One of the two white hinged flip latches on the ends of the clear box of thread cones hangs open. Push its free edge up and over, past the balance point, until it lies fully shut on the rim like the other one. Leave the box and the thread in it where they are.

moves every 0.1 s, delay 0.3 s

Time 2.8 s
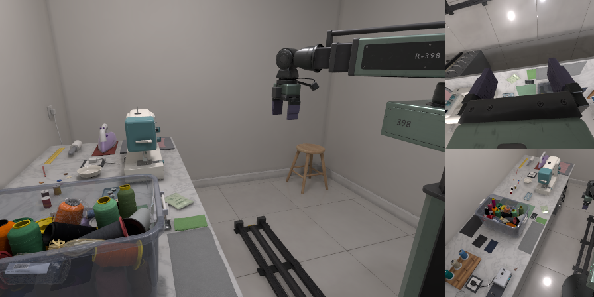C519 R554544474500600500530500405094e572496457

hold
R494500489496502502500
R485499471490506505500
R479498460487508507500
R476496457485509508500
R476494458485509508500
R475492459485508508500
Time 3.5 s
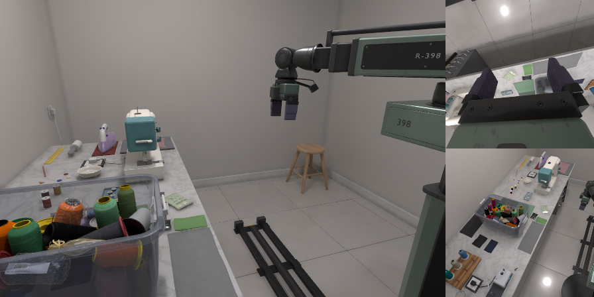C519 R548544463493599488523490403094e571496453

R475490460485508509500
R474488461484509509500
R474487462484509508500
R474486464485508508500
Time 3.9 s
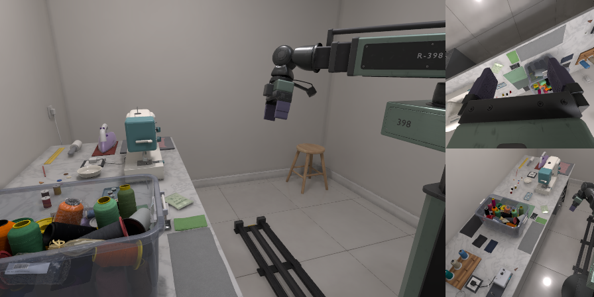C519 R538541446479593469513471405094e568496446

R474484465485509508500
R474482466484509509500
R474481468485509509500
R474480470485509509500
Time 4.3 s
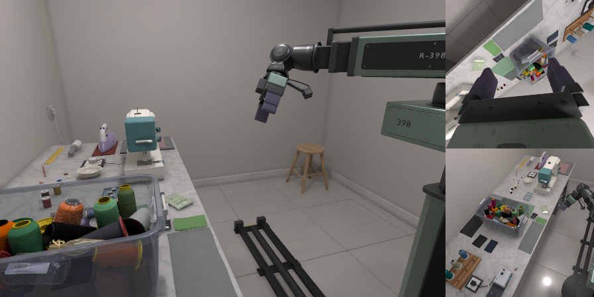C519 R527535429464581453505452413094e565496439

R474479471485508508500
R474477473484508508500
R475476475484509509500
R476476477485509509500
